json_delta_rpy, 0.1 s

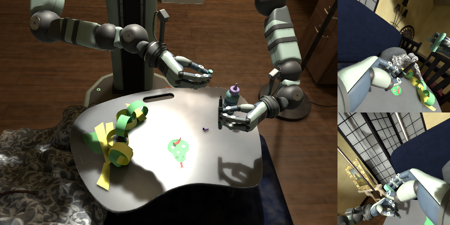R 536 190 474, 6 98 -20, 100 -6 -2, 8, tips 12 27 104, 20 48 105, 5 48 105, -9 36 47. L 546 258 344, -28 -94 -20, -96 28 0, 7, tips 13 -28 105, 20 -47 106, 5 -48 105, -9 -36 47. Camera 1044 38 932, -65 9 -75, 6 100 7

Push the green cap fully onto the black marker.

{"right": {"position": {"x": 1.9, "y": 9.3, "z": -0.1}, "rotation": {"roll": 2.4, "pitch": -0.4, "yaw": 0.6}, "grip": 0.00}, "left": {"position": {"x": -0.2, "y": -0.2, "z": 2.2}, "rotation": {"roll": -2.4, "pitch": 1.4, "yaw": 1.2}, "grip": 0.00}}
